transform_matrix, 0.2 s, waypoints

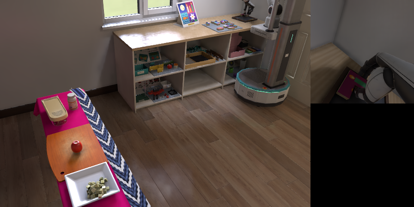R 701 -249 48, 3 0 -100, 9 -100 0, 35, tips 22 37 177, 33 94 178, 9 94 178, -14 60 79, -31 60 72. Base. Camera -2009 2561 1005, 74 -39 -54, -46 -89 1
matrix: 0.995 0.094 0.029 0.701 0.094 -0.996 0.002 -0.249 0.029 0.001 -1.000 0.048; gripper: 0.035; thumb: 0.022 0.037 0.177; index: 0.033 0.094 0.178; middle: 0.009 0.094 0.178; ring: -0.014 0.060 0.079; little: -0.031 0.060 0.072
base: 0.000 0.000 0.000

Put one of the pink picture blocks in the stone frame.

matrix: 0.995 0.094 0.025 0.702 0.094 -0.996 -0.001 -0.250 0.024 0.003 -1.000 0.044; gripper: 0.020; thumb: 0.022 0.046 0.175; index: 0.033 0.090 0.177; middle: 0.009 0.089 0.176; ring: -0.014 0.060 0.080
